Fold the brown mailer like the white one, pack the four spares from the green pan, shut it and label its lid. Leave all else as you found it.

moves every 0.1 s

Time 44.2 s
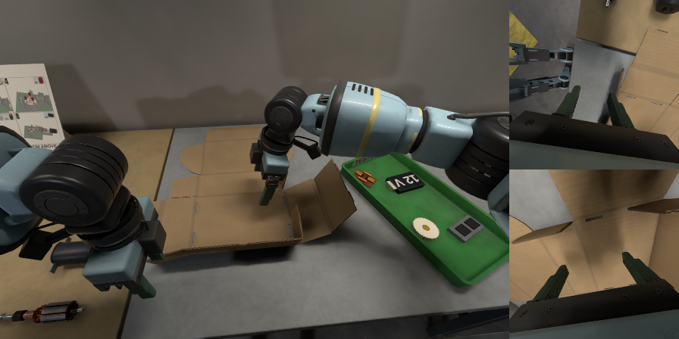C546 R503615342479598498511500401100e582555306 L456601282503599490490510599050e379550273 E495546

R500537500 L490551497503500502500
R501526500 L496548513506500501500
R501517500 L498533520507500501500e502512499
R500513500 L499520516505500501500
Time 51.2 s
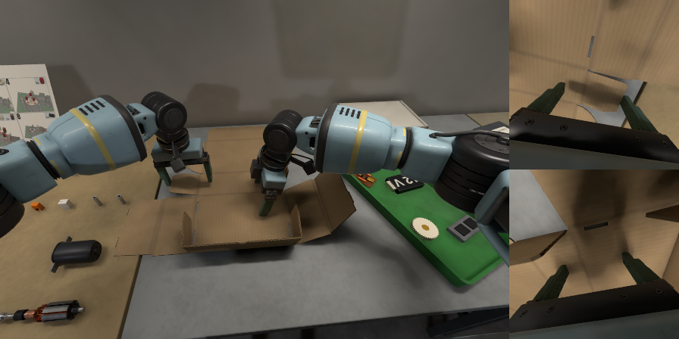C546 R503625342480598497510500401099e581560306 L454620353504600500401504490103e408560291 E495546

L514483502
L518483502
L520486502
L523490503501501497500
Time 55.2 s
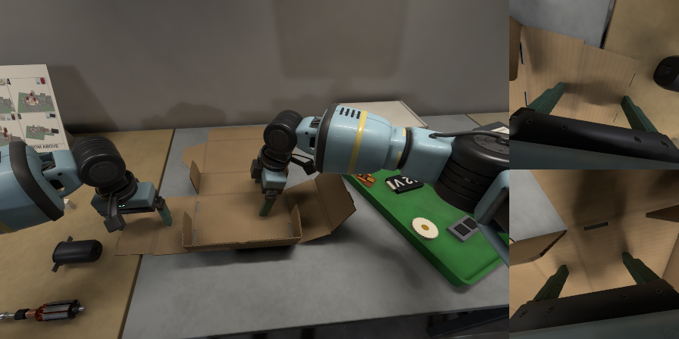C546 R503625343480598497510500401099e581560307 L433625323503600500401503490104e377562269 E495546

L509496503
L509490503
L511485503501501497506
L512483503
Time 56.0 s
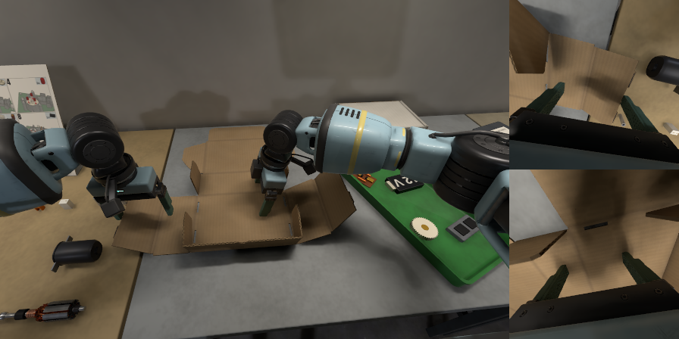C546 R503625343480598497510500401099e581560307 L437613323502600500400502490104e378558272 E495546

L519491504
L513497503
L498503502
L484509501e486500486
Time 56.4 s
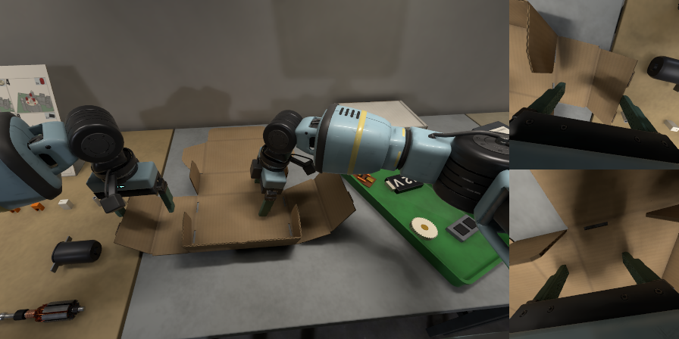C546 R503625342479598497510500401099e581560306 L437611323504600501400504491101e379557272 E495546

L478522501
L480533501
L489532501
L497522501
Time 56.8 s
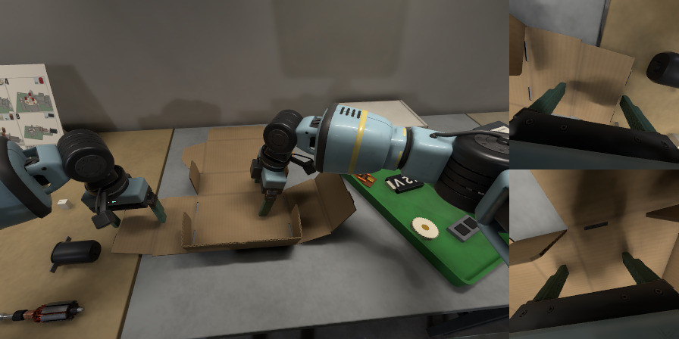C546 R503625342479598497510500401099e581560306 L431622322506600501401506491100e375560267 E495546

L507510501
L515500502500500500496
L515489502
L515480502500501498483
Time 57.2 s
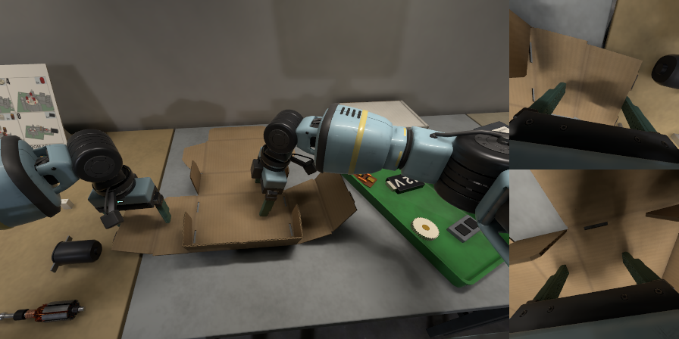C546 R503625342480598497510500401099e581560306 L433620323504600501401504491094e377561269 E495546

L515478502500501498500
L517480502500501498475e504489507
L515483502e505491507
L511485502499500499471
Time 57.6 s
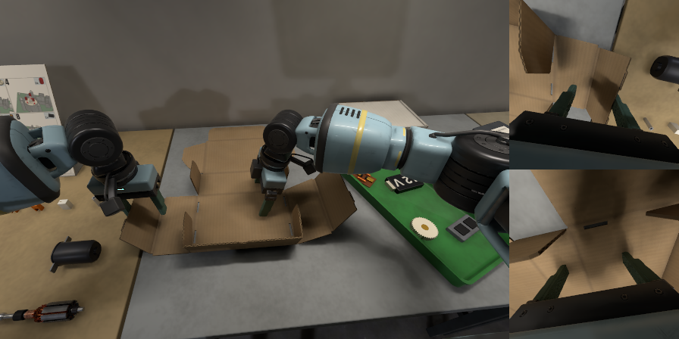C546 R503625342480598497511500401099e581560306 L438612323505600501400505491056e378557272 E495546

L508488502499500501500
L508492503500500502475
L508496503500500503500
L505499502500500503484
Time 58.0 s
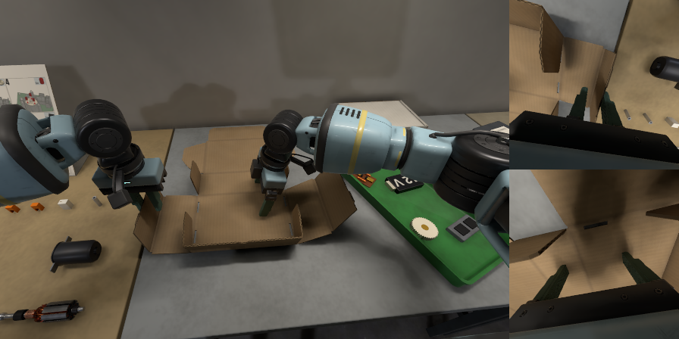C546 R503625342480598497511500401099e581560306 L441608323501600501400501491018e381555275 E495546

L498504501
L491507501
L491506501
L496502501
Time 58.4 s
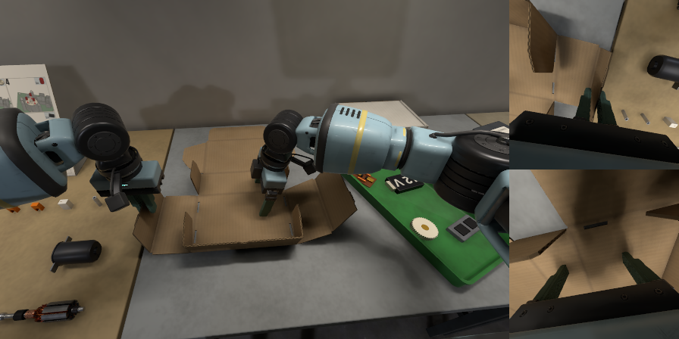C546 R503625342480598497511500401099e581560306 L439610323500600501400500491012e380556274 E495546

hold
L500501501499500500488
L500501501
hold
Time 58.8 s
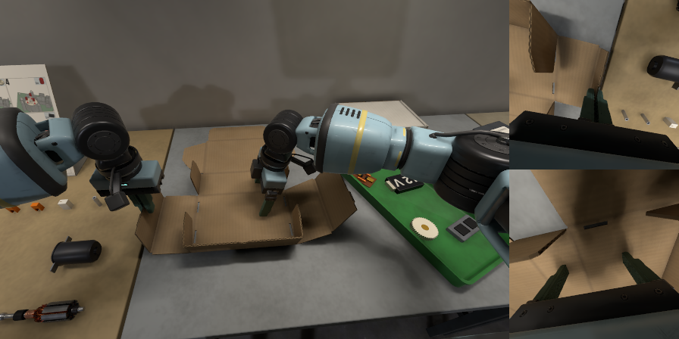C546 R503625342480598497511500401099e581560306 L439610323500600500400500491003e380556274 E495546

hold
hold
hold
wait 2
L500498501500500502500
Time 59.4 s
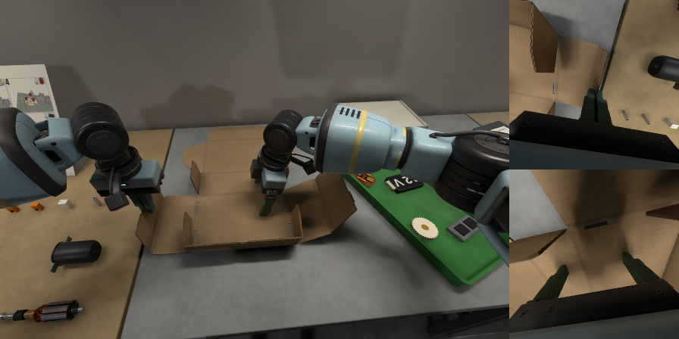C546 R503625342480598497511500401099e581560306 L439610323501600500400501491002e380556274 E495546

L502495501500500503500
L504488501500501505500
L506483502500501506500
L510478502500500507500
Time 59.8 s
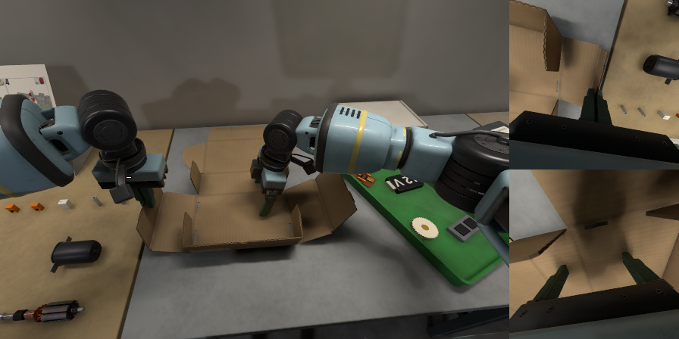C546 R503625342480598497511500401099e581560306 L442604323494600500401494491002e383553277 E495546

L515475502500500508500
L520475503500500508500e525481520
L523477503500501509500e528475520
L527480503500501509500e533469520
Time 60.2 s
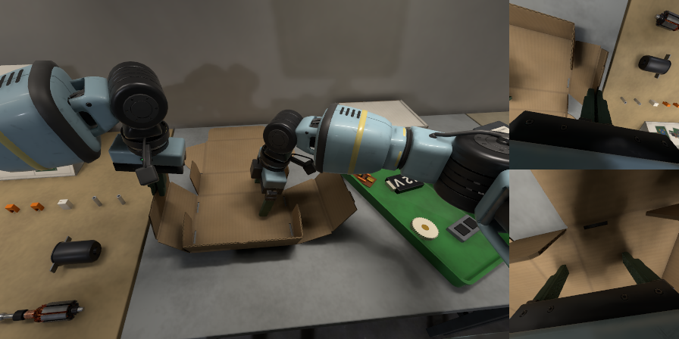C546 R503625342480598497511499401099e581560306 L449595324484599498402484491002e393546285 E495546

L529482504500500509500e536466518
L530486504500500509500e540465516
L527492504500501508523e537472512
L517496503
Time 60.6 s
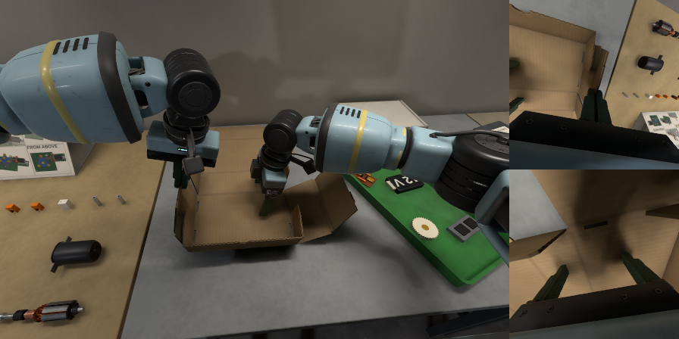C546 R503625342479598497511500401099e581560306 L463589325472596497404471492009e409533292 E495546

hold
hold
L499499502
L501487503499501500500e503485498
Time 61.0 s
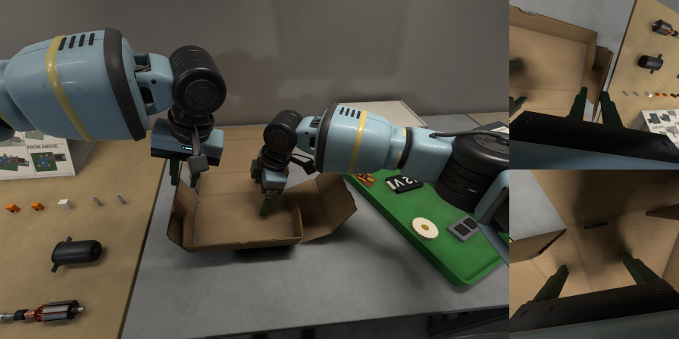C546 R503625342480598497511500401099e581560306 L463588325471596498404471492025e411532292 E495546

L502476506498505499518e504476496
L500480514494520496500e501486497
L497491523490534493522
L494502528489541491500
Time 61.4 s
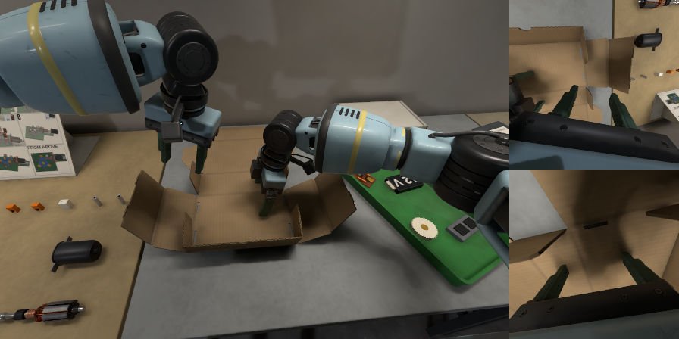C546 R503625342479598497511500401099e581560307 L463581330476597497405478521057e411527292 E495546

L494506529490543491521
L494507529492544491500
L494507529493544491521e501509502
L494508529495544491500
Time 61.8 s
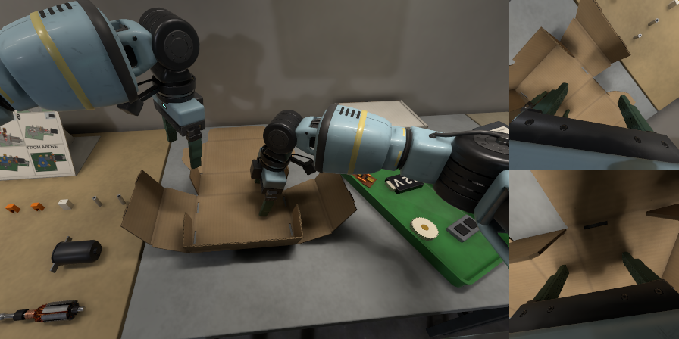C546 R503625342479598497511500401099e581560306 L460583343490599496441498581096e411532292 E495546

R499512499 L495510528496543491516
R497504497 L495522525497539491500
R491495493501500502491 L496535520498532493500
R476489482500501505500 L497549511500519496500e502525503
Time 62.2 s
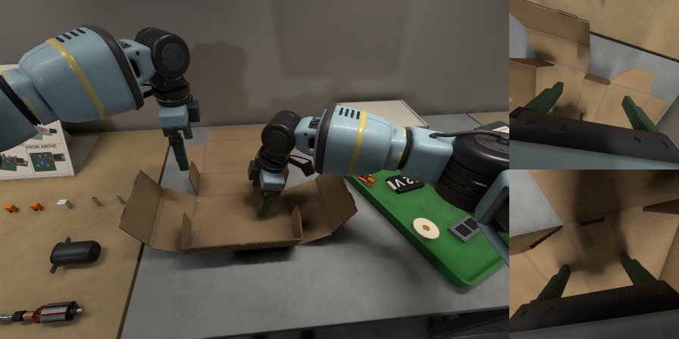C546 R500624339478598497511500401090e581560306 L459594352500600494489506599108e413540293 E495546

R463486472500502507491 L499554503e500525501
R458489467500501508500 L500550499e500523500
R460495469500501508500 L500539499500500500500
R472507479499501505500 L500524501
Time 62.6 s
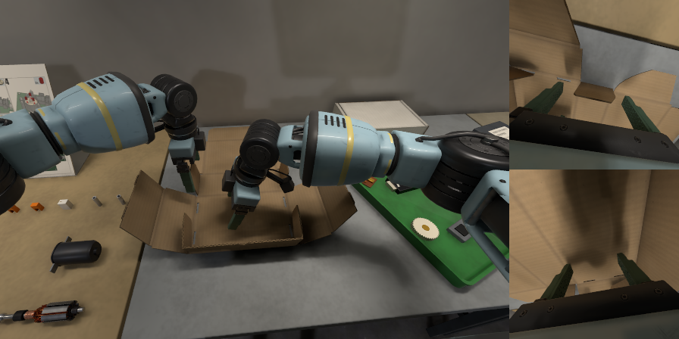C546 R483620327467595498509501400083e576561307 L458614353500600495492505600108e413550294 E495546

R485518488499500503500 L500514500
R495520496 L500506500
R499516499500500500497e499505499 L500503500
R501513500
